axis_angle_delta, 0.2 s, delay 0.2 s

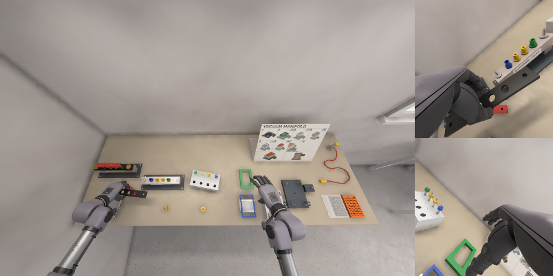R 324 -255 208, 33 9 -94, 91 25 34, 96, tips 15 -12 123, 26 105 124, 5 106 125, -16 106 122, -40 102 103. L 323 465 128, 0 -1 -100, -99 11 0, 30, tips 15 -24 124, 22 -69 125, 5 -69 125, -12 -42 56, -28 -39 51. Base. Head 0 62. Camera 224 0 968, 47 0 -88, 0 -100 0

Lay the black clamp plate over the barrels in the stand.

right position: 0.0 0.0 0.0; rotation: 0.31 -0.94 0.13 0.1; thumb: 0.0 0.0 0.0
left position: 4.2 -9.4 0.5; rotation: -0.18 0.03 0.98 3.8; gripper: 1.5; thumb: 0.3 -2.8 -0.9; index: -0.1 1.6 -0.4; middle: 0.0 1.4 -0.5; ring: 0.0 0.1 0.1; little: 0.0 0.0 0.0
base: 0.0 0.0 0.0
